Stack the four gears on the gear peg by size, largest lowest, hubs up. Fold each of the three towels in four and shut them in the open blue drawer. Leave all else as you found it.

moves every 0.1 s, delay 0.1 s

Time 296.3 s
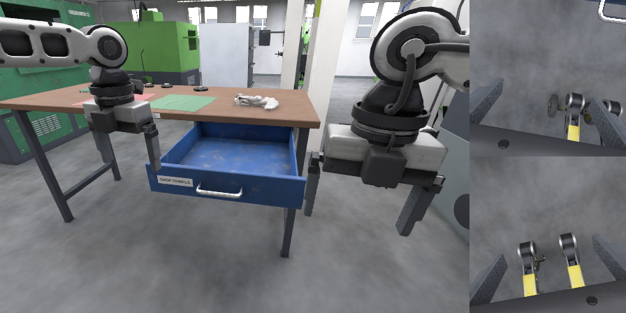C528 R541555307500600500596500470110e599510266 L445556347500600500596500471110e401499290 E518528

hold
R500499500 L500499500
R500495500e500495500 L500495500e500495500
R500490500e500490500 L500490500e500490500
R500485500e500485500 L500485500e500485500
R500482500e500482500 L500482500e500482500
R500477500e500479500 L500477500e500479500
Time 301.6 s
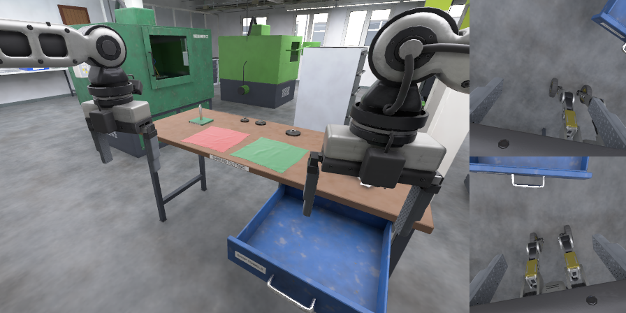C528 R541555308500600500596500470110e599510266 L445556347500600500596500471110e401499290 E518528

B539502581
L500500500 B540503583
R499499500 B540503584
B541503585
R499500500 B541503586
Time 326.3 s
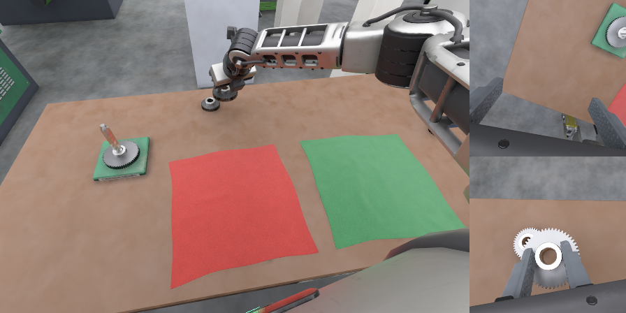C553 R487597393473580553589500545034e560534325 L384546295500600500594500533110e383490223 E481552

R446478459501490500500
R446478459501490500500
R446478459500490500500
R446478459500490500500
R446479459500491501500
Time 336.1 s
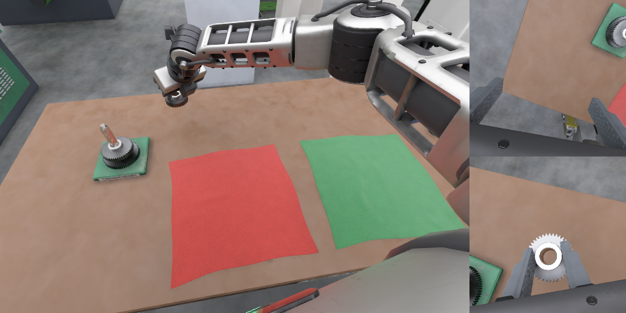C552 R454590375461580546576500566033e542533325 L384546295500600500594500533110e383490223 E481552

R458476458500494500500
R458480457500494500500
R459486458500495500500
R464492463500496500500
R469497470500496500500
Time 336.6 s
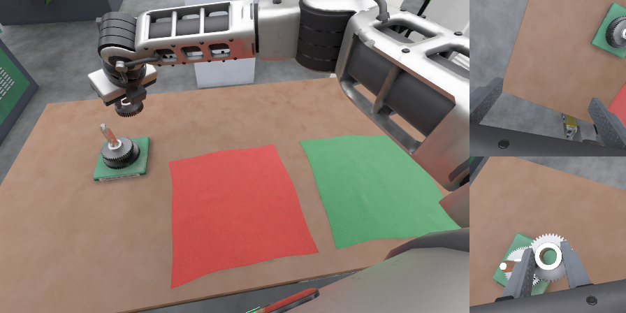C552 R432580352456580541568500573033e527527322 L384546295500600500594500533110e383490223 E481552

R478500478500497501500
R486501485500498501500
R494500493
hold
R500499500
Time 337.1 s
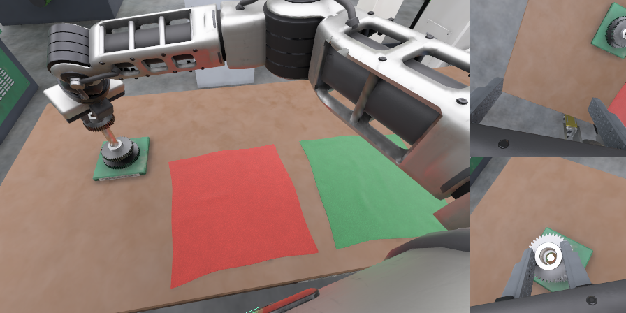C552 R421579341454580539565500576033e518527318 L384546295500600500594500533110e383490223 E481552

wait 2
R500501500
R500504500
R501508499
R501512499
R501517500
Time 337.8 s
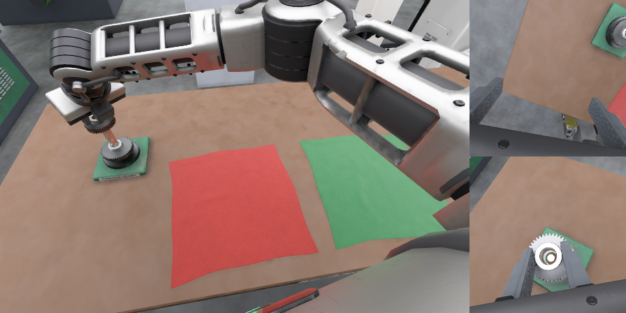C552 R421581341454580539565500576033e518528318 L384546295500600500594500533110e383490223 E481552

R500520500
R500523500
R500525500
R500522499
R500516499
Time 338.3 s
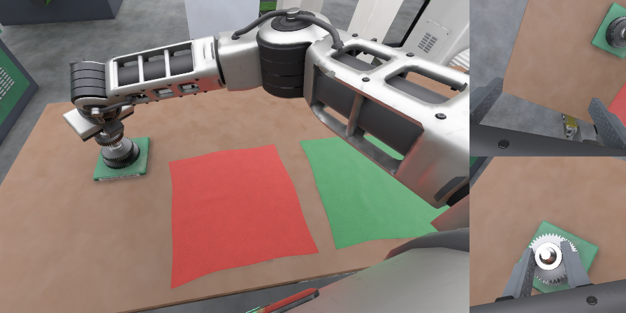C552 R421593341454580539565500576033e517535317 L384546295500600500594500533110e383490223 E481552

R500509500
R501504500
R501501500
R500501500500500500525
hold
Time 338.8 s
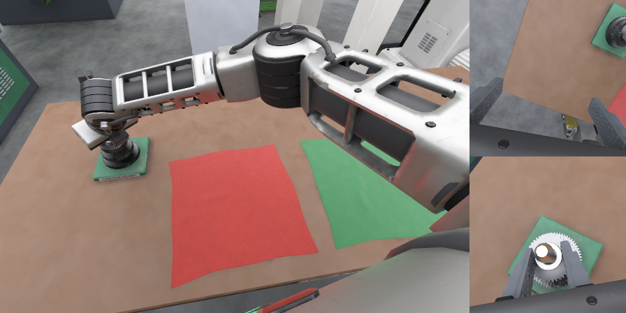C552 R421598341454580539565500576033e517537317 L384546295500600500594500533110e383490223 E481552

hold
hold
hold
hold
R506498496
R513496491
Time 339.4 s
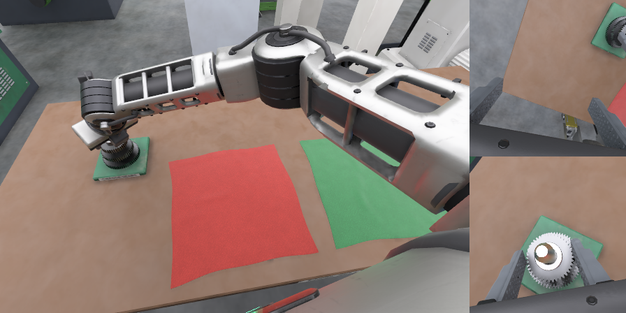C552 R422598341454580539565500576058e517537317 L384546295500600500594500533110e383490223 E481552

R525495490500502500500
R537495490500504500500
R550496493500506499500
R559497496500508499503
R564499502499510500500
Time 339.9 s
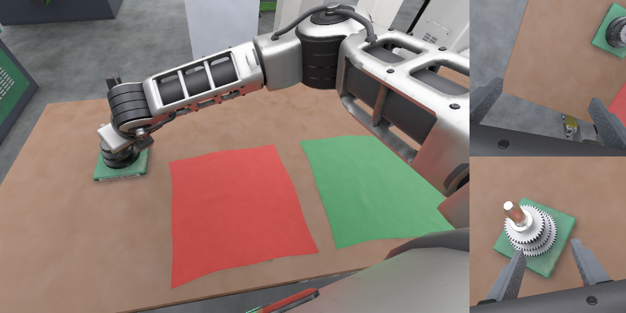C552 R441596337457580542570500572061e531534323 L384546295500600500594500533110e383490223 E481552

R567501507499511500500
R568502509500512499500
R568502509500512499500
R568502509500512500500
R569502509500512500503
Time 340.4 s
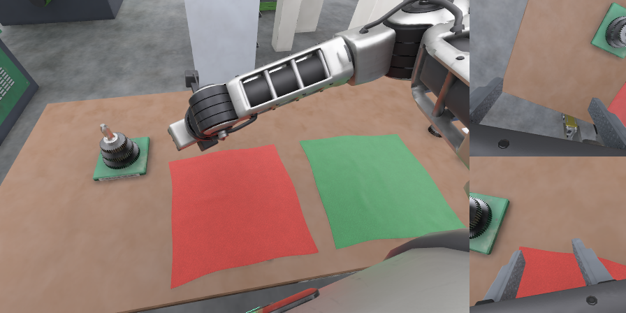C552 R476596341466580550583500556061e560532326 L384546295500600500594500533110e383490223 E481552

R569502509500512499500
R569502509500512499500
R568502508499512500500
R568502508499512500500
R568502508500512499500
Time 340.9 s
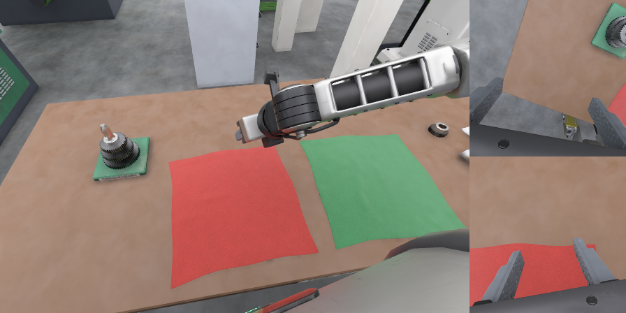C552 R513597345477580556593501537064e591531315 L384546295500600500594500533110e383490223 E481552

R568502508500512499503
R567501508500512500500
R567501508500511500500
R568501508500511500500
R568501508500512499500
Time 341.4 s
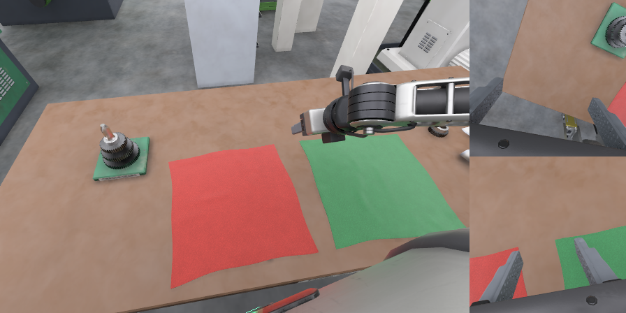C552 R549597350490580559599500516067e615530291 L384546295500600500594500533110e382490223 E481552

R568501508500512499500
R568501508500512500503
R568502508500512500500e510500466 Le500500499
R567502508500512500500e507502471
R567501508500512500500
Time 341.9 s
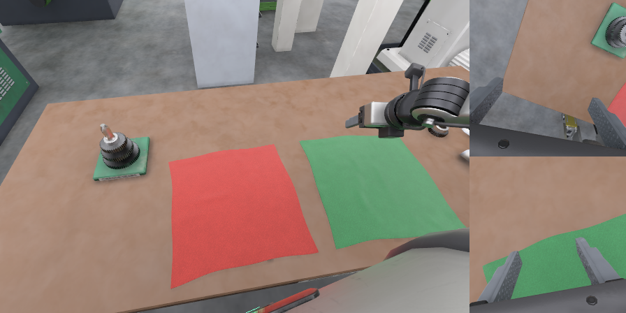C552 R586598355503580560600500494070e624528270 L384546295500600500594500533110e383490223 E481552

R568501507500512499500
R568501507500511499500
R567501507500511500503
R567501507501512500500e499501498
R566501507501512500500e499502503
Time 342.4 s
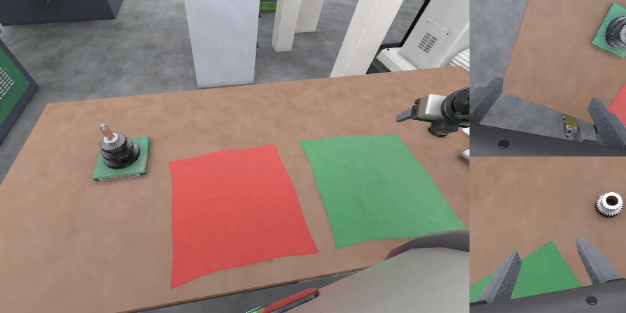C552 R622599359516580558596500473073e625527262 L384546295500600500594500533110e383490223 E481552

R559500506500510500500e499502507
R549500505500508499500e498501510
R534501504500506499500
R522500502500504500500
R511500501500502500500
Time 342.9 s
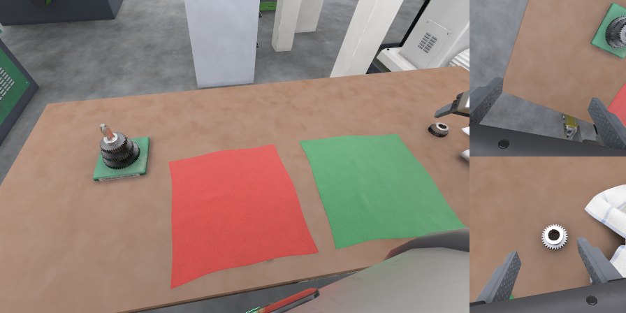C552 R648599362525580555591500459073e625528265 L384546295500600500594500533110e383490223 E481552

hold
hold
hold
hold
R501504501
R502509504500500500491
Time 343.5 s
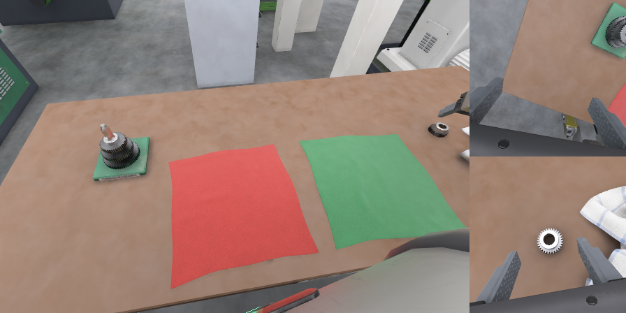C552 R650599362525580555591500458073e625528266 L384546295500600500594500533110e383490223 E481552

R503515508
R504520510500500500484
R505521511
R505520511500500500495
R505516510
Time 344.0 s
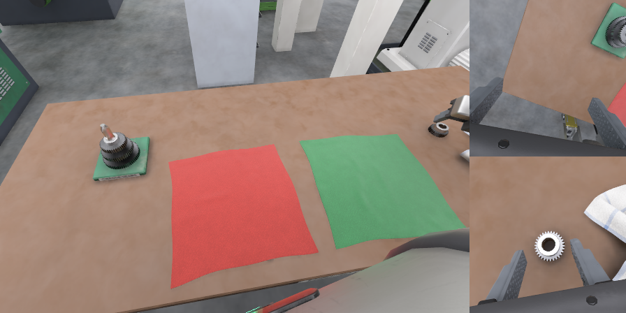C552 R652607366525580555591500458057e622529275 L384546295500600500594500533110e383490223 E481552

R504512508
R503508505
R502505503
hold
hold
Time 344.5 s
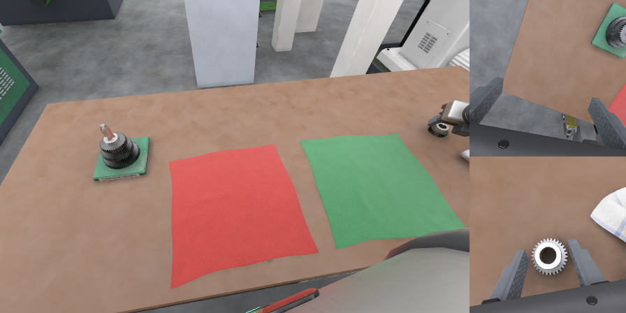C552 R654613370525580555591500458052e619530283 L384546295500600500594500533110e383490223 E481552

hold
hold
R500500500500500500460
R500500500500500500460
R500500500500500500460
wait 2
R500500500500500500466
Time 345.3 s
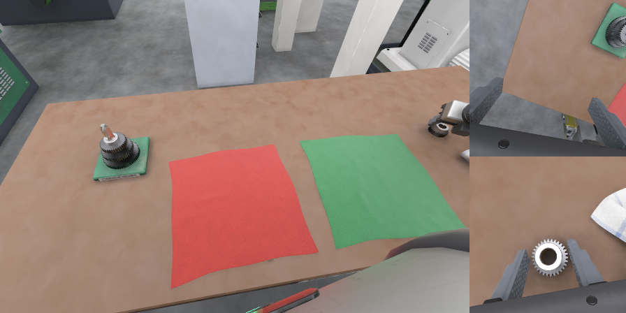C552 R654613370525580555591500457035e619530283 L384546295500600500594500533110e383490223 E481552

hold
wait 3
R498494500
R494487499
R484481499500498500500
R471479497500496500500
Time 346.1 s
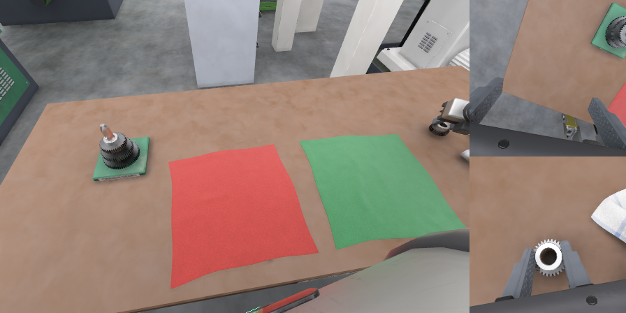C553 R652611370525580554591500458033e620530281 L384546295500600500594500533110e382490223 E481552

R455479496500494500500
R443482494500493500500
R435486494500492500500e503500484
R431490493500491500500e501502491
R430492493500490500500e500502498
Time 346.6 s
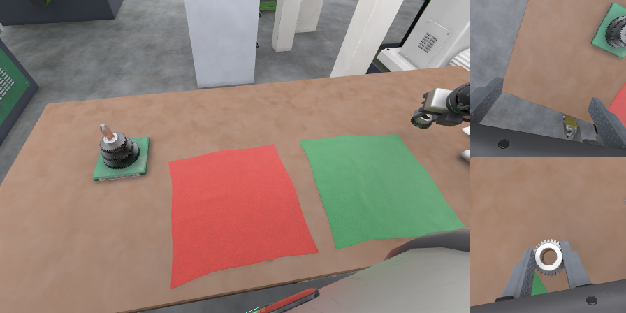C552 R628601367520580557595500468033e624528270 L384546295500600500594500533110e383490223 E481552

R429492493500490501500e499501505
R428492493500491501500
R429492492500491500500
R430491492500491500500
R430491493500490500500
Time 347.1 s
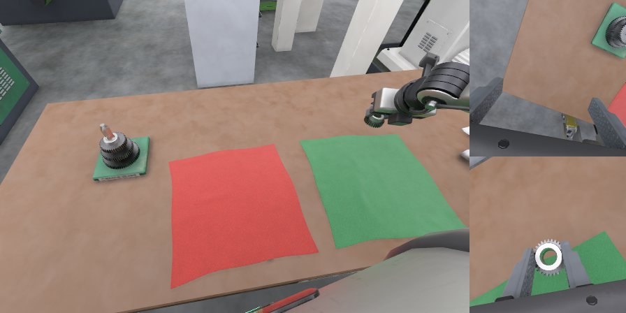C552 R590597363510580560599500484033e623528274 L384546295500600500594500533110e383490223 E481552

R429491493500490500500
R429492492499491501500
R430491492500491501500e477497543
R430491492500491500500
R430490493500491500500
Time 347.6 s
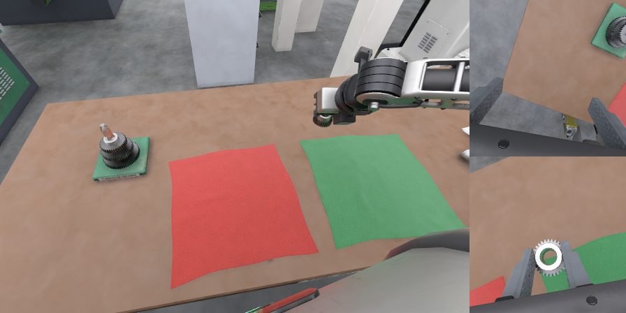C552 R552592358499580560600500501033e614528292 L384546295500600500594500533110e383490223 E481552

R430491492500490500500
R430491492500490500500e455497541
R431491492500491501500e448494537
R431490492500491501500
R430490492500491500500
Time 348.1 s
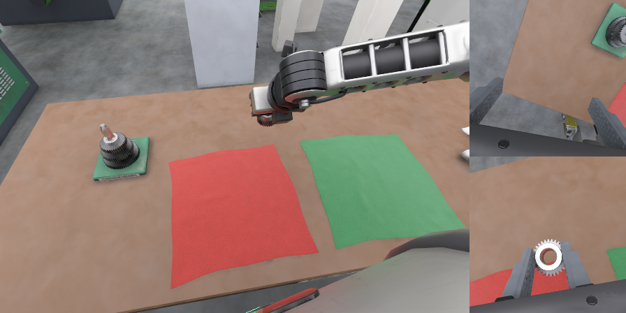C552 R515587354489580559598500518033e590526315 L384546295500600500594500533110e383490223 E481552

R430491492500491500500
R430491491500490500500
R430491491500490500500
R430490492500491501500
R430490492500491501500
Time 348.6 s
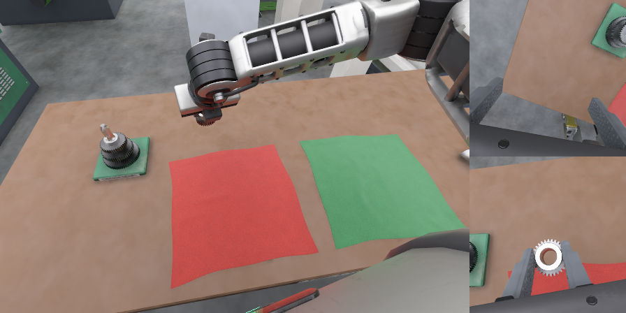C552 R477583349480580556594499535033e559525326 L384546295500600500594500533110e383490223 E481552

R431491491501490501500
R430492491501490501500
R432495492500491500500
R439498493500492500500
R448500494500493501500
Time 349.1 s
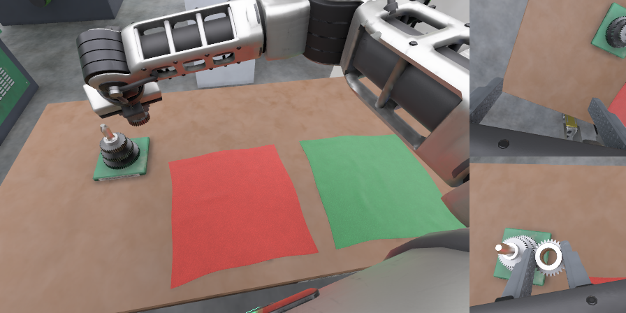C552 R440579344471580552587500550033e527525322 L384546295500600500594500533110e383490223 E481552

R463500496501494501500
R477501498
R489501501
R497500501500499500500
hold
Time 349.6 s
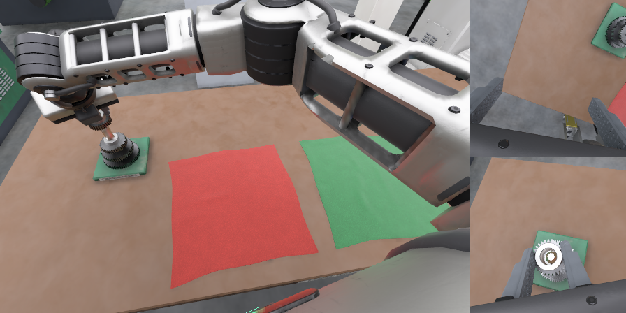C552 R422579341466580550583500556033e512527315 L384546295500600500594500533110e383490223 E481552

hold
R500502501
R500505501
R500509500
R500511500
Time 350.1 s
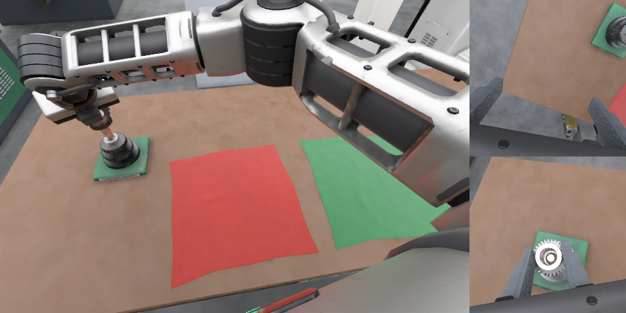C552 R422581342466580549582500557033e512528315 L384546295500600500594500533110e383490223 E481552

R500513500
R500514500
R501513500
R500511500
R500510500
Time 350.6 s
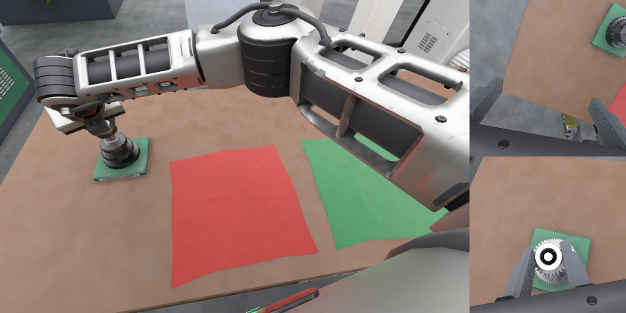C552 R422588342466580549582500557033e512531314 L384546295500600500594500533110e383490223 E481552

R500510500
R500508500
R500505500
hold
R501501500500500500525
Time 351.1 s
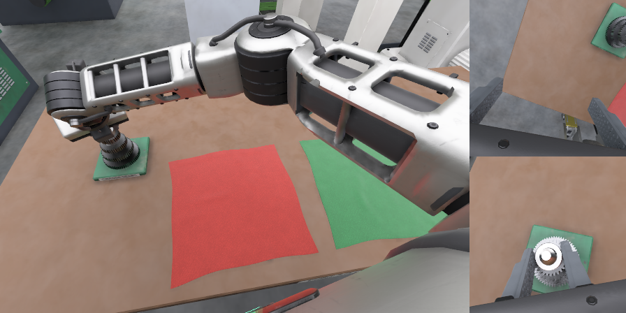C552 R422592342466580549582500557033e511534314 L384546295500600500594500533110e383490223 E481552

hold
hold
hold
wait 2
R500495500
R500488499
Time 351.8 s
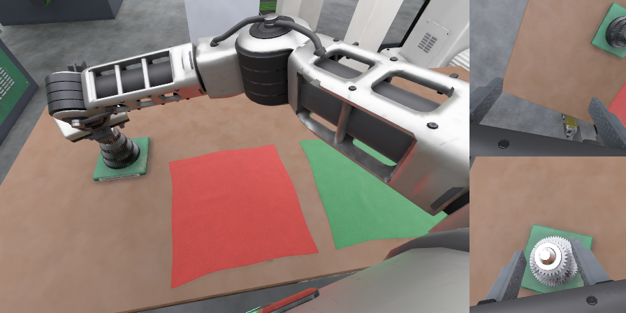C552 R422592342466580549582500557058e511534314 L384546295500600500594500533110e383490223 E481552

R501479496
R503472491
R506470484
R508473479500501500500
R512482480499503500500
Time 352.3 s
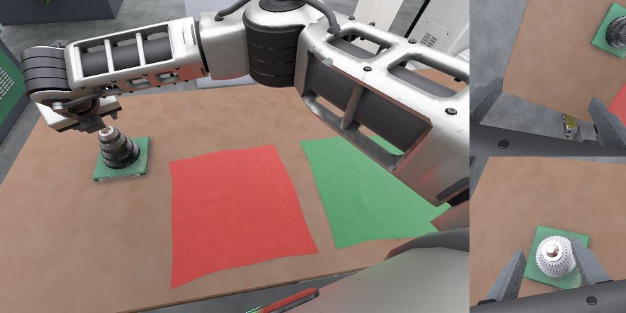C552 R423581338466580549582500557058e513527316 L384546295500600500594500533110e383490223 E481552

R517490483497507500500
R526499489496512499500
R534504493494517499500
R542508495492522498500
R548509494491526498500
